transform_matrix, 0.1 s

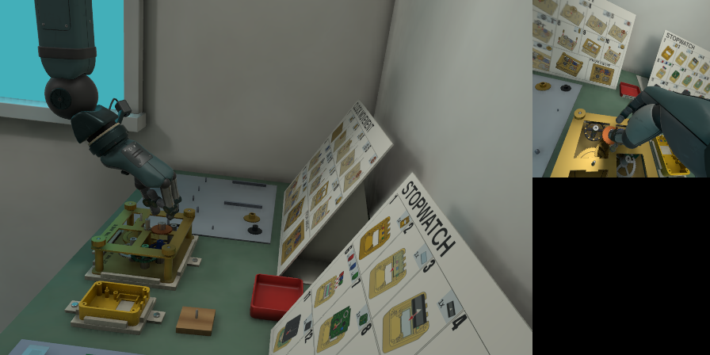R 485 -245 895, 28 18 -94, 54 -84 0, 7, tips 15 31 124, 16 63 125, 6 43 75. Base. Camera 258 -950 1230, 49 80 -33, 87 -49 10
matrix: 0.792 0.544 0.277 0.485 0.514 -0.839 0.179 -0.245 0.330 0.001 -0.944 0.895; gripper: 0.007; thumb: 0.015 0.031 0.124; index: 0.016 0.063 0.125; middle: 0.006 0.043 0.075
base: 0.000 0.000 0.000

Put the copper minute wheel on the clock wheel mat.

matrix: 0.792 0.544 0.277 0.485 0.514 -0.839 0.180 -0.245 0.330 0.000 -0.944 0.889; thumb: 0.015 0.032 0.124; index: 0.015 0.064 0.125
